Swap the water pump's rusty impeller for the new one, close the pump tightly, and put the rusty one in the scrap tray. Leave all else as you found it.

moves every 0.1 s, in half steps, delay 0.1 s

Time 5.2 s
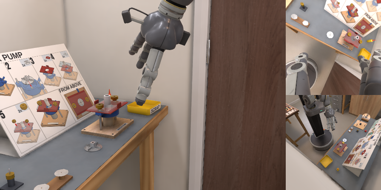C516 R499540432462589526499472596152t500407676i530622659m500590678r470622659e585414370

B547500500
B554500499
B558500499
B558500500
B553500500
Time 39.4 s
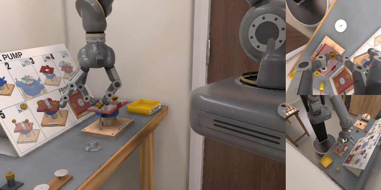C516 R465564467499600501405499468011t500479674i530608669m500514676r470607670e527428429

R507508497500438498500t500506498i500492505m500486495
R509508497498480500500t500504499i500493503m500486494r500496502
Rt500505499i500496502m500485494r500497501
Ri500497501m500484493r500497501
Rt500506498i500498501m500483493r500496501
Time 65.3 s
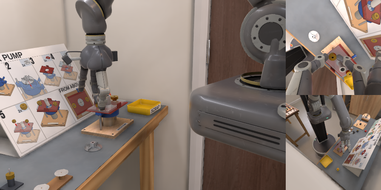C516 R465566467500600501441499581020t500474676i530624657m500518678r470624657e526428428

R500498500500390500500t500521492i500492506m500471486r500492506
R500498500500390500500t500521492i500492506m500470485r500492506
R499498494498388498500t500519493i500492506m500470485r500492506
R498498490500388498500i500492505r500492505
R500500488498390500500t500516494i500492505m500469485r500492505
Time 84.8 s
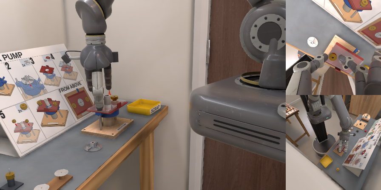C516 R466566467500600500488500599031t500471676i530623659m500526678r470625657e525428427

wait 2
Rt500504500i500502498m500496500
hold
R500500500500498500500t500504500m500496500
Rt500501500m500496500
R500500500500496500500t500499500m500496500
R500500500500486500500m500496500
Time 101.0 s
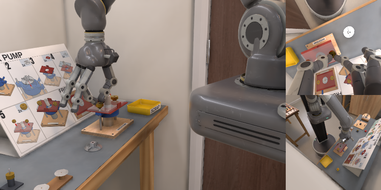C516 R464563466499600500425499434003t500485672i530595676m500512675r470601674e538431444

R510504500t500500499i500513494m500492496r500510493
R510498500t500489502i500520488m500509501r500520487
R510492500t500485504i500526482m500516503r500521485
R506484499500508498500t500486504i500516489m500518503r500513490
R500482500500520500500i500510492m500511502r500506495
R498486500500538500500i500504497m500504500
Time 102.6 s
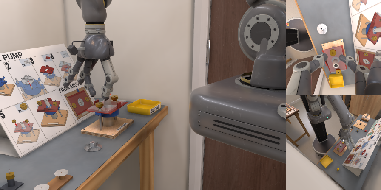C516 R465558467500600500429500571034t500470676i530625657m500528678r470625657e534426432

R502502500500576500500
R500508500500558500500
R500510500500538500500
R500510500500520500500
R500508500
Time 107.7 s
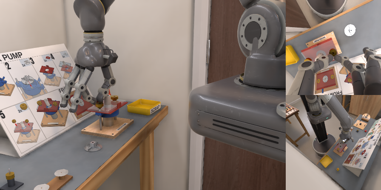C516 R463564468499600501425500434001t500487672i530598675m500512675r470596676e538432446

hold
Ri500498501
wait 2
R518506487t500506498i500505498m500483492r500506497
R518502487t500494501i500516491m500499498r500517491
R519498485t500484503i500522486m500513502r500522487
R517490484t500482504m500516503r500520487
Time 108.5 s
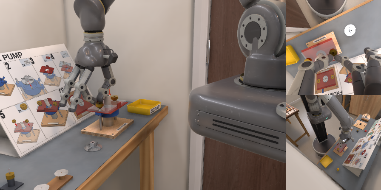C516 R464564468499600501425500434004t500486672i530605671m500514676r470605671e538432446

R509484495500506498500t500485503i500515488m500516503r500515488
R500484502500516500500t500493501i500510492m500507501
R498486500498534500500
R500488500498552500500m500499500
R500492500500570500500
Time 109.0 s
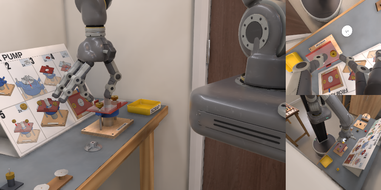C516 R466560466500600500414500449035t500470676i530625657m500529678r470624657e539429443

R500496500500584500500
R500496500500592500500
R500496500500592500500
R500496500500592500500
R500496500500592500500
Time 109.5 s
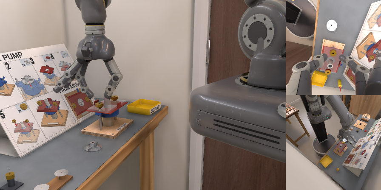C516 R466558466500600500407500538035t500470676i530625657m500528678r470624657e536427435

R502496502500592500500
R502496502500592500500
R500496500500588500500
R500500500502578500500e494498489
R500506500502560500500
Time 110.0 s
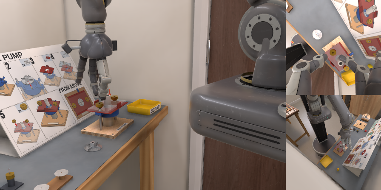C516 R466557467500600500460500592035t500470676i530625657m500528678r470624657e533426431

R502510500500542500500
R500510500500524500500
R500508500500508500500
R502506500
R502502500500500500500
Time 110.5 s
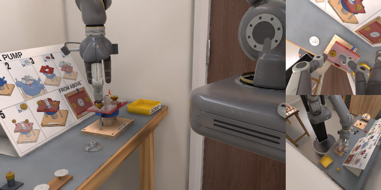C516 R466560467500600500487500599035t500470676i530625657m500528678r470624657e531426430

R500500500
hold
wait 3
R500502500t500501500m500498500
R500506500t500504499i500497503m500493498r500498502
R500510500t500502500i500500501m500497499r500500501
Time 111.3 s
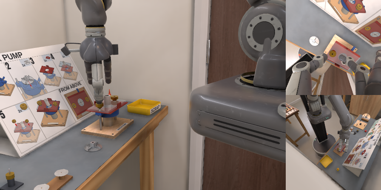C516 R466560467500600500488500599033t500470676i530625657m500527678r470624657e531427431

R498512498t500501500m500501500r500501500
R498514498i500501499m500503501
R500514500
R500514500
R500512500
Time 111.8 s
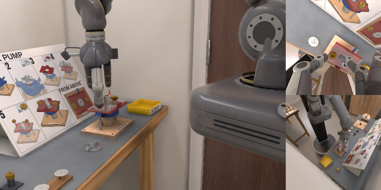C516 R466564467500600500488500599031t500472675i530623658m500526678r470624658e529428432

R500508500
R500506500
hold
hold
hold
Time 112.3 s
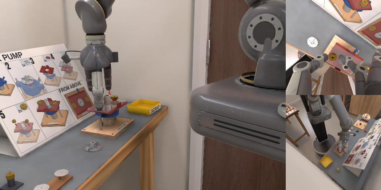C516 R466566467500600500488500599031t500472675i530623658m500526678r470624658e529429433

Rt500504500m500496500
R500500500500498500500
Rt500504500m500495500
R500500500500498500500t500499500m500496500
R500500500500496500500m500496500
R500500500500486500500m500495500
R500500500500448500500t500504499i500501499m500495498
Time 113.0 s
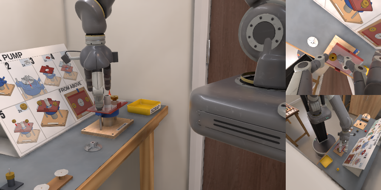C516 R465566466500600500485500599024t500473676i530623658m500521678r470624658e529429433

R500498500500410500500t500512496i500498502m500483493r500497502
R500498500498392500500t500520493i500494505m500473487r500493505
R500498498498390500500t500520492i500491507m500471486r500491507
R500496498500390500500t500519493i500491507r500493505
R500498500500388500500i500494504r500497502
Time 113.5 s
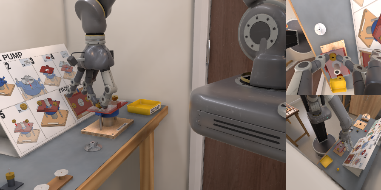C516 R465565466500600500413500550019t500476675i530613666m500518677r470611668e533430439

R499498496498390500500i500497502m500470486r500499500
R499500492498394500500r500501499e522510530
R503504496500394500500t500514495m500477490e521512532
R509508497498398500500
R509510497498432500500t500511496m500478489
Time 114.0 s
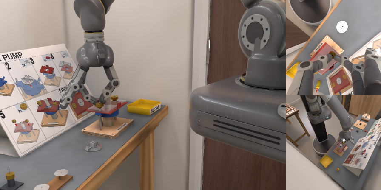C516 R464564466500600501408500460004t500484672i530606672m500512675r470603673e538431445

R509510497498474498500
Rt500511496m500477489
R506510499500500498500
hold
hold
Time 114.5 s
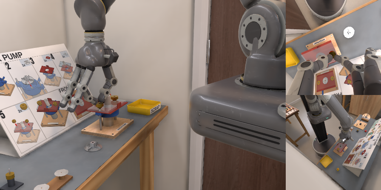C516 R464563466500600500425500434003t500485672i530606672m500512675r470603673e539432447

hold
R508508499t500509496i500504497m500478489r500503498
R508504499t500501499i500505496m500490495r500509494
R508498499t500490502i500514490m500507501r500518487
R508492499t500484503m500516502r500516489
R504486501498508500500m500517503
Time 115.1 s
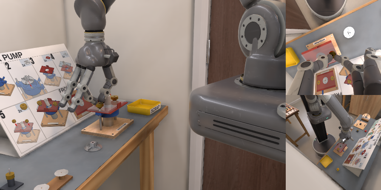C516 R465563466500600500425500434005t500484673i530607671m500513675r470608670e539432446

R500484500498518500500i500505496m500511502r500505496
R498486500500536500500t500496501i500505496r500507494
R500488500500556500500i500505496r500506494
R500492500500574498500i500505496
R500496502500586498500i500505496r500503497
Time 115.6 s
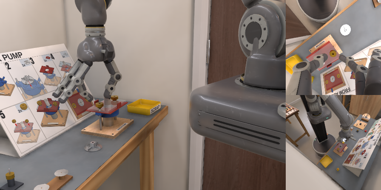C516 R465559466500600500410500457034t500470676i530620661m500528678r470622659e540429443

R500496502500592500500r500503497
R502494500500594500500r500503497
R502496500500592500500r500503497
R500496500500592500500r500503497
R500496500500592500500r500503497
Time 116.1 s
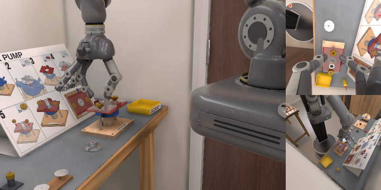C516 R465558466500600500409500541035t500470676i530625657m500528678r470619662e536427436

R500496500500590500500e494496485
R500498500500586500500r500506494
R502502500500576500500
R500506500500558500500
R500510500502538500500
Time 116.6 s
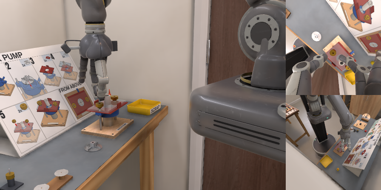C516 R466558466500600499474501597035t500470676i530625657m500528678r470619662e533426431

R500510502502518500500
R500508500500506500500
hold
hold
hold
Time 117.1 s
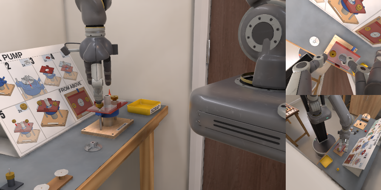C516 R465560467500600500487500599035t500470676i530625657m500528678r470619662e532427431

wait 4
R502504500t500502499i500499501m500497499
R502506500t500505499i500496503m500492498r500503497
R500510500t500502499i500499500m500497499r500506495
R500512500t500505499i500496503m500492498r500503497
R500514500t500499501i500503498m500503502r500507493
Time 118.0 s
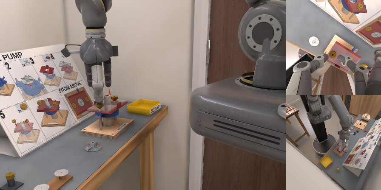C516 R466562467500600500487500599026t500473675i530622659m500523677r470621660e531427432

R500514498t500498501m500504502r500504497
R500514498
R500512500m500502500
R500510502
R500506500
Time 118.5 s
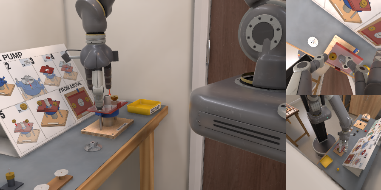C516 R466566467500600500487500599031t500472676i530625657m500526678r470625657e530429433

hold
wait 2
Rt500504500m500496500
Rt500505500m500495500
hold
R500500500500498500500t500499500m500495500
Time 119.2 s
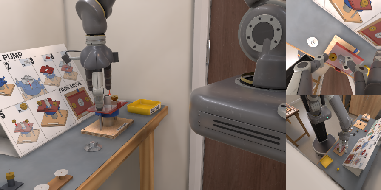C516 R466566466500600500487500599026t500474676i530625657m500523678r470625657e529429433

R500500502500494500500t500499500m500495500
R500500502500486500500t500501500m500499500
R500500500500448500500t500510497i500498501m500490496r500497503
R500500498500410500500t500518494i500495504m500479491r500493506
R502498500500394500500t500522491i500493506m500470485r500493506
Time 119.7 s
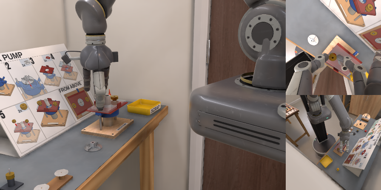C516 R465566466500600500459500591021t500475676i530623659m500519678r470624658e531429436

R500496500500390500500i500492506m500471486r500492506
R500496500500388500500t500520492i500492506m500470486r500492506e521506532
R500498500500388500500i500492506r500492506
R497498493498390500500i500492505r500492505
R498498490500394500500t500517493i500492505r500492505
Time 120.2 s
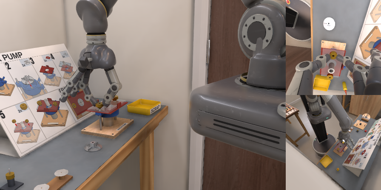C516 R466565468500600500401500510016t500479674i530612667m500519678r470611667e536431443

R499498494500394500500i500492505m500469485r500492505
R503502494498398500500i500492505m500471486r500492505
R509508497498432498500t500510496i500493504m500479490r500493504
R508510499500474498500i500496502m500479490r500496502
Rt500510496i500498501m500478489
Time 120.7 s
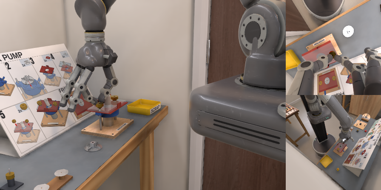C516 R465564466499600500423500436003t500486672i530601674m500512675r470601674e540432447

R508510499498500498500t500511496i500498501m500477489r500498500
hold
Ri500498501r500497501
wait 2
R508508499t500509496i500500499m500479490r500501500
R508506499t500501499i500510494m500490495r500511495
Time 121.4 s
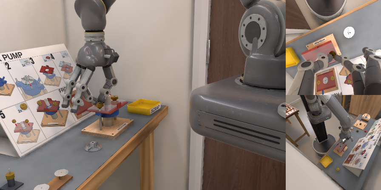C516 R465563466499600500425500434003t500486673i530597676m500513675r470596676e540432447

R508500499t500489502i500521487m500507501r500517491
R508492499t500484503i500521487m500515502r500516490
R506486501500508500500t500484503i500516489m500517503r500515490
R500482500500518500500t500490502i500510492m500511502r500513490
R500486500500538498500t500496501m500504501r500510491
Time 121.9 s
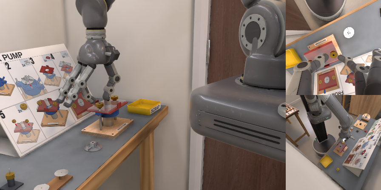C516 R466561466500600500422500437031t500472675i530621661m500527678r470617664e541431446

R500490500500556500500
R500492500500574500500r500502498
R500494500500586500500r500503497e490494484
R498496500500590500500r500503497
R502496502500592500500r500505496
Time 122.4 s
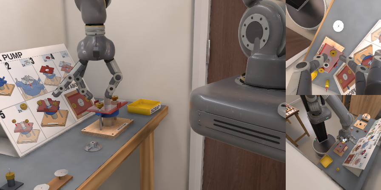C516 R465559466500600500400500498035t500470676i530623658m500528678r470621661e539429441

R500496500500592500500
R500496500500592500500
R500496500500592500500
R502496500500592500500
R502498500500586500500
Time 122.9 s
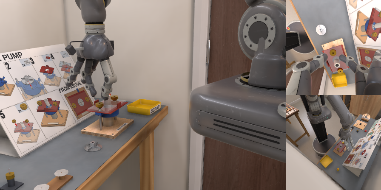C516 R466558467500600500443500582035t500470676i530623658m500528678r470623658e535426434

R500502500500576500500
R500506500500558500500
R500510500500538500500
R500510500502520500500
R500508500
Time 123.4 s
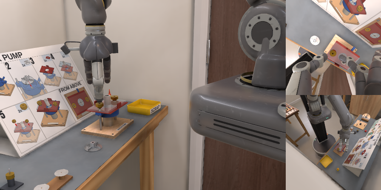C516 R466559467500600500488500599035t500470676i530623658m500528678r470623658e532426432

R500504500500500500500
hold
hold
hold
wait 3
R500502498t500502499m500497499r500501499
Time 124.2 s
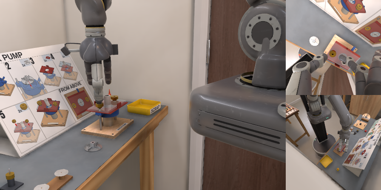C516 R466560467500600500488500599035t500470676i530623658m500528678r470623658e532427432

R500506498500500502500t500505499i500499501m500491498r500499501
R500510500t500502499i500501499m500497499r500501499
R500512500t500505499i500499501m500493498r500499500
R500514500t500499501i500502498m500504501r500502498
R500516500t500498501r500504496
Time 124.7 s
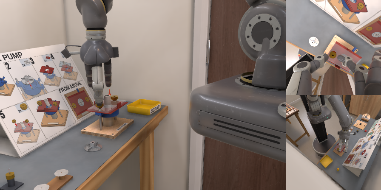C516 R466563466500600500488500599024t500474675i530622659m500522676r470619662e531427433

R500514500r500503497
R500512500i500503497m500502501r500505496
R500508500r500503497
R500506500
Rr500505496
